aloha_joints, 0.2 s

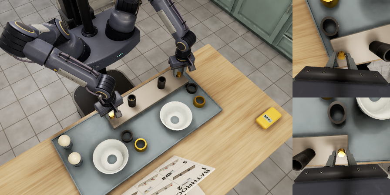R joints 15 40 29 100 -47 57 -142, 476 -176 54, 0 0 -100, 2 -100 0, 32. L joints -36 46 -51 100 20 47 142, 479 214 53, 0 0 -100, -34 -94 0, 33. Torso joints 530. Base. Camera 948 -348 1006, -41 31 -86, 59 80 1
[-0.628, 0.810, -0.892, 1.739, 0.347, 0.818, 2.483, 0.30, 0.260, 0.697, 0.503, 1.746, -0.815, 1.002, -2.478, 0.29, 0.530, 0.000, 0.000, 0.000]

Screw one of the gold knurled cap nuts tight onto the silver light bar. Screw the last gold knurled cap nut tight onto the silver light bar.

[-0.631, 0.810, -0.892, 1.739, 0.346, 0.820, 2.484, 0.14, 0.258, 0.697, 0.503, 1.744, -0.814, 1.005, -2.476, 0.13, 0.530, 0.000, 0.000, 0.000]
